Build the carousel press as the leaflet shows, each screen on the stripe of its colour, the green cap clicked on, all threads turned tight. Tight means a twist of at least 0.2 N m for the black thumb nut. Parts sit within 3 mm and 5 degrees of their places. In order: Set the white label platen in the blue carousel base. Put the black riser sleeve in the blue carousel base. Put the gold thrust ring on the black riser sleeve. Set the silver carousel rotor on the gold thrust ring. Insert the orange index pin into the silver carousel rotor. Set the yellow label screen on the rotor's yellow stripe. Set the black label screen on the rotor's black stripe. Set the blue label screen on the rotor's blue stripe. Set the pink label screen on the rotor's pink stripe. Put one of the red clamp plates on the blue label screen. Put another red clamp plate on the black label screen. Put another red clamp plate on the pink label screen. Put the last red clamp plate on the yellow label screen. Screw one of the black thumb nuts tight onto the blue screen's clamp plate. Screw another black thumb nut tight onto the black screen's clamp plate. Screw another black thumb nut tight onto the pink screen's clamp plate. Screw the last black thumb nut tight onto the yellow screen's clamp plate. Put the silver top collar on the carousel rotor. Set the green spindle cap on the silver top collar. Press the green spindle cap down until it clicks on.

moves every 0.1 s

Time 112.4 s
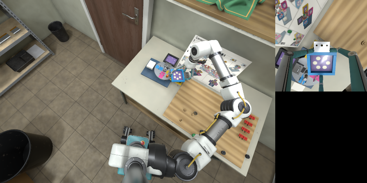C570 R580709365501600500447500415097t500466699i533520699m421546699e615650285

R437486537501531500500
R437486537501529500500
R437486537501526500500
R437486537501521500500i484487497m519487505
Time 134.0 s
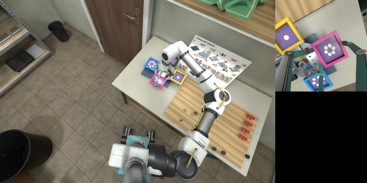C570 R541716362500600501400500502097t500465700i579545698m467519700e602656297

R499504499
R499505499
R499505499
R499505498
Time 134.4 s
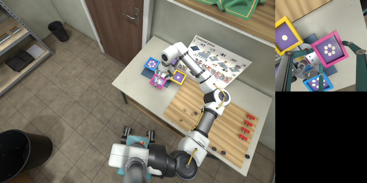C570 R541718362500600501400500502097t500465700i579545698m467519700e602657297

R499505498
R499503499
R499501499
hold
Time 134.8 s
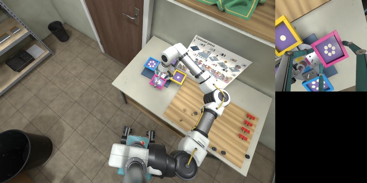C570 R541720362500600501400500502097t500465700i579545698m467519700e602658297

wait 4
R499499499
hold
hold
Rt500491500i499499501m492504500
Rt500490501i497498502m491505501
Rt500490501
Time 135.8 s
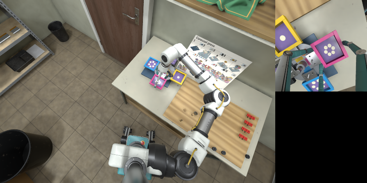C570 R541720362500600501400500502105t500458700i579545699m462522700e602658297

R500499499t500492500i497499502m496503500
Rt500499500i498500502m500500499
Rt500502499i499500501m502499499
Rt500504500i502501500
Ri505502499m502499500
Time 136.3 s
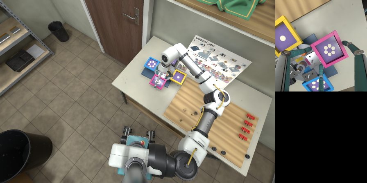C570 R542720362500600501400500502110t500455700i580546700m460523700e602658297

Rt500501500i507503497
Rt500499500i503501499m501500500
Rt500498500i500500501m499501500
Ri498500502
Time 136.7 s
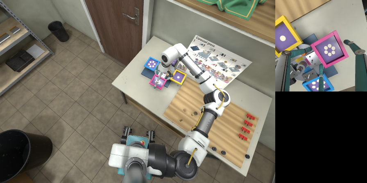C570 R542720362500600501400500502113t500455700i585548698m461523700e602658297

Rt500498500
hold
R499495499
R499488499
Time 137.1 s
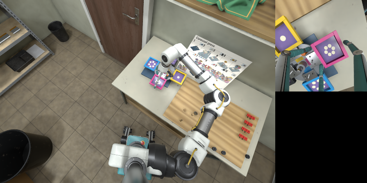C570 R542720362500600501400500502114t500453700i584548700m460523700e602658297

R503475496
R509460491
R522455481500501500500
R538460468
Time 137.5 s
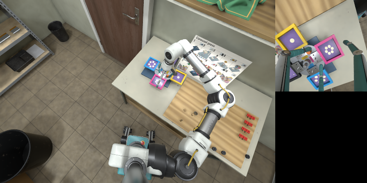C570 R546708359500600501400500502114t500453700i584548700m460523700e605654295

R553475457500502500500e545491456
R561491451499503500500e551498445
R564501448499505500500
R564507447499507500500
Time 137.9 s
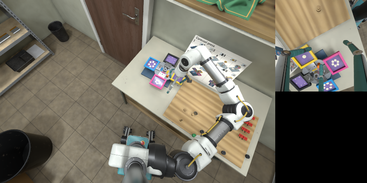C570 R566705343500600501400500506114t500453700i584548700m460523700e621652279

R564508447499508499500
R564508447499509499500
R564508448499510499500
R564509448499511500500
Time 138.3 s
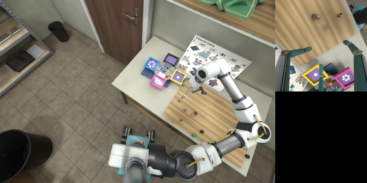C569 R585708329500600501401500515114t500453700i584548700m460523700e633654256

R564508448499511500500
R564508447499511500500
R564508448499511499500
R565508448499511499500
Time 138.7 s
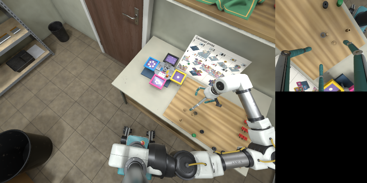C569 R609712310500600500404500529114t500453700i584548700m460523700e639654231

R564508448500511499500
R564508448500511500500
R564508447500511500500
R565508448500511500500e490495442
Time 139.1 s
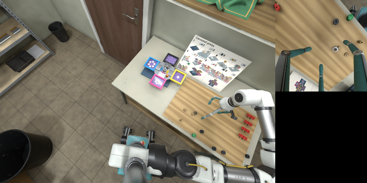C569 R631715294500600500409500541114t500453700i584548700m460523700e639652207

R565508448499510499500
R565508448500510499500
R564508447499510499500
R564508447500509499500
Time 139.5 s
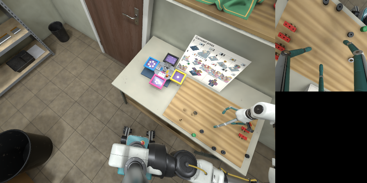C569 R650718279500600500413500550114t500453700i584548700m460523700e635650191

R564508448500508499500e489498472
R564509448500506499500e491500478
R562512450500505499500e493501484
R556516454e495501489
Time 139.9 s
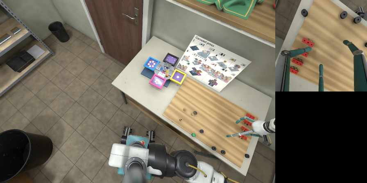C569 R672721263500600500417500556114t500453700i584548700m460523700e631650182

R544519463
R528520476
R514516488
hold
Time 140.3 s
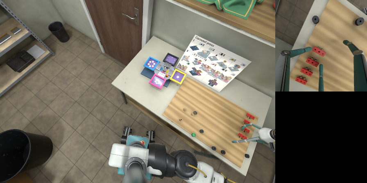C569 R684729253500600500418500557114t500453700i584548700m460523700e630650181

hold
hold
R498499499
hold
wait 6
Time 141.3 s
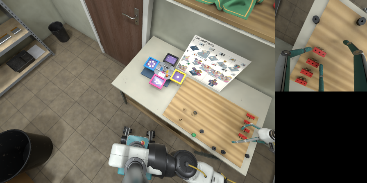C569 R684729253501600500418501557114t500453700i584548700m460523700e630650181

Rt500493500i498499500m513492500
Ri484490506
Ri482490506m512493500
Ri482490505
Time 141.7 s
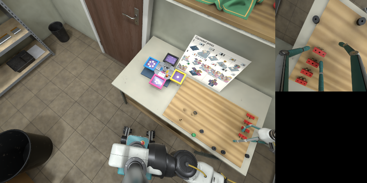C569 R684729253501600500418501557096t500447700i568539705m473515700e630650180

Ri482490504
Ri483490503
Ri486492501
Ri492495500
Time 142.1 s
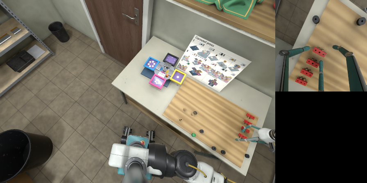C569 R684729253501600500418501557079t500447700i548528708m474515700e630650181

Ri494496499
Ri494497499
Ri495497499
Ri495497498
Ri495497498
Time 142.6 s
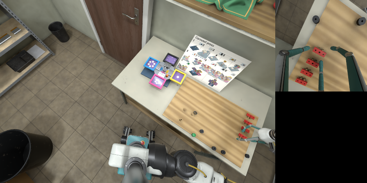C569 R684729253501600500418501557072t500447700i539523706m474515700e630650181

Ri495497498
R499501500i494497498
R498505500i494497498
R497509500500500501500i495497498
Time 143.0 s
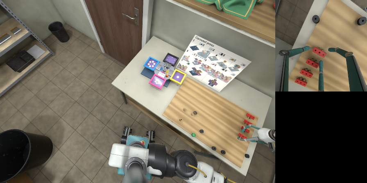C569 R684730253501600500418501557067t500447700i531519703m474515700e630650181

R497512500i495497497
R498510500i495497497
R499506499i496497498
R499502499
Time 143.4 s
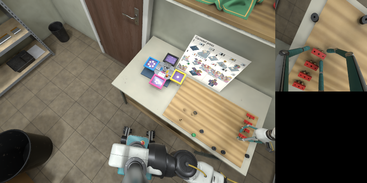C569 R684734253500600500418500557062t500447700i526515700m474515700e630650181

hold
hold
hold
Rt500513500i490494500m510494500
Ri489494500m511494500
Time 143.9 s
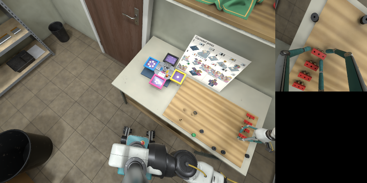C569 R684734253500600500418500557048t500454700i520511700m480512700e630650181

Ri490495499m510494499
hold
Rt500503499i495498499m505497499
Rt500504499i493496499m508496499
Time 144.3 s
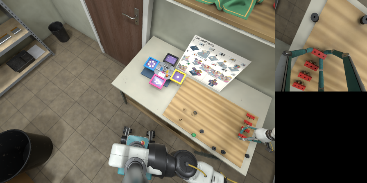C569 R684734253500600500418500557039t500459700i516509700m484509700e630650181

Rt500505498i491495498m511495498
Ri489495497m513494497
Rt500505499i487494495m514494495
Ri485494495m514494495
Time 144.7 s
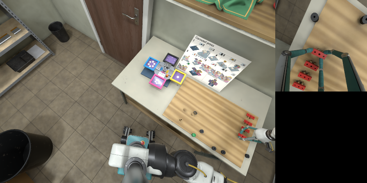C569 R684734253500600500418500557037t500460699i516508700m485508701e630650181

hold
hold
R499495499
R498490500
R494482504
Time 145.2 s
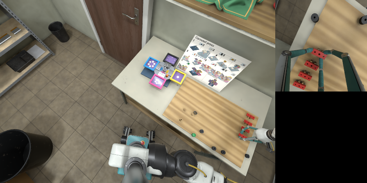C569 R684733253500600500418500557037t500460699i515508700m485508701e630650181

R488475510e502501504
R474471523e504502508
R460471536500498500500e506502513
R448477548500494500500e508502518
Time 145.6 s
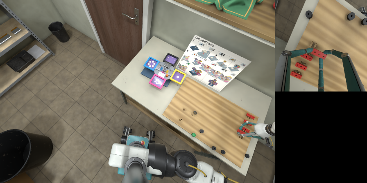C569 R675724262500600500418500557037t500460699i515508700m485508701e631650182

R441483554499491500500e511503526
R437488557500487500500e513505533
R436489558500483500500
R436490557500479500500
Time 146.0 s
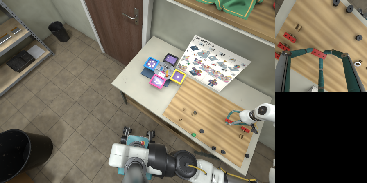C569 R655720280501600500410501543037t500460699i515508700m485508701e634651191

R436490557500476501500
R437491557500474501500
R437491558500473501500
R437491558500472500500
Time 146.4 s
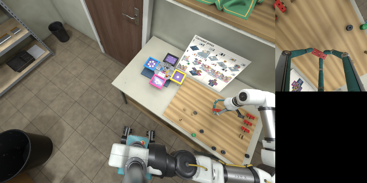C569 R637718297500600499402500519037t500460699i515508700m485508701e639652208

R436491558500472500500
R436490558501472501500
R436490557501472501500e495504572
R436490557501472501500e491502571
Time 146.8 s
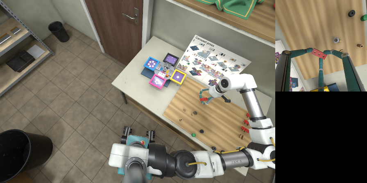C569 R616715316500600499401500487037t500460699i515508700m485508701e639655231

R436490557501472500500e486500573
R436491557501472500500
R437491558500472500500
R437491558500472500500
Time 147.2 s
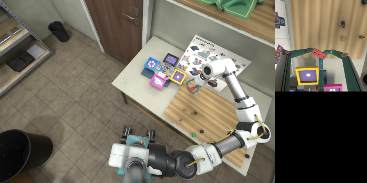C569 R593712337500600499412500452037t500460699i515508700m485508701e633655256

R437491557500473500500
R436490557501473500500
R436490557501474500500
R436490557501477500500
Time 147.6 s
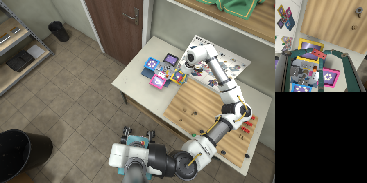C570 R573710356500600499431499428037t500460699i515508700m485508701e620654279

R437491557501480500500
R437491557501484500500
R438493556501488500500
R441499552501492500500
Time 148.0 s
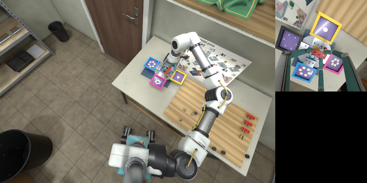C570 R555707372500600499444499417037t500460699i515508700m485508701e600651299

R448507546
R463513533502498499500
R477515519
R490512507
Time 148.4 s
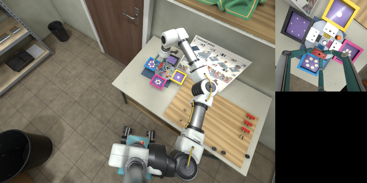C570 R541712385501600499447500415037t500460699i515508700m485508701e585651308

hold
hold
hold
hold
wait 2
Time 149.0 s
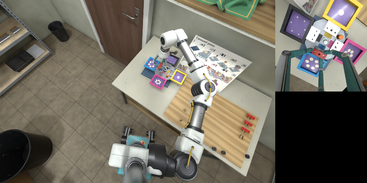C570 R541713386501600500447500415037t500460699i515508700m485508701e584652308

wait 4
R499499500
R499501500500499500500
R499502500
R499504499
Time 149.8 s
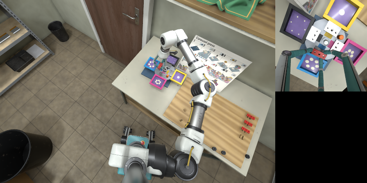C570 R541714386501600500448500415037t500460699i515508700m485508701e584652308

R499505499
R499505499
R499505499
R499505499
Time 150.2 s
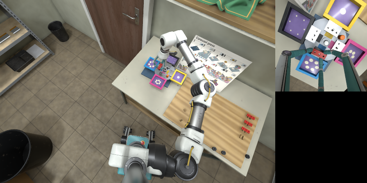C570 R541715386501600500448500415037t500460699i515508700m485508701e584653308

R499505499
R499505499
R499504499
hold
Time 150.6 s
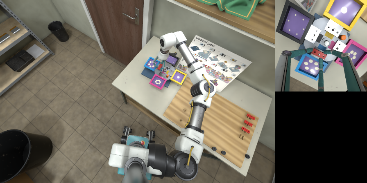C570 R541717386501600500448500415036t500460699i515507700m485508700e584654308

Rt500500501i497500499m502500499
R499501499t500501502i496501498m503500498
Rt500502502i494501497m504500497
Rt500504501i492500497m507500497
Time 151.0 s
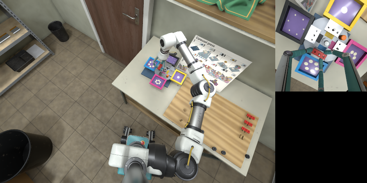C570 R541718386501600500448500415038t500459701i515509699m484508699e584654308

Rt500504500i490499498m509499498
R499498499t500504498i488498499m511498499
R499497499
hold
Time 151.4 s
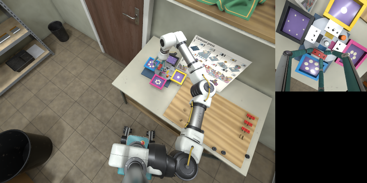C570 R541717386501600500448500415037t500461700i515509701m484509700e584654308

hold
Rt500489500i507504500m493504500
Rt500483500i510506500m490506500
Rt500483500i509505499m491505499
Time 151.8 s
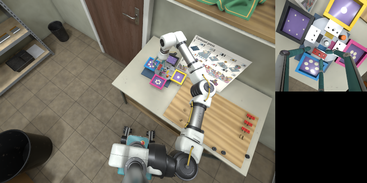C570 R541717386501600500448500415057t500447700i522514701m478513700e584654308

Rt500497500i505502500m493504500
Rt500506500i499499500m498501500
Rm502499500
Rt500504500m503498500
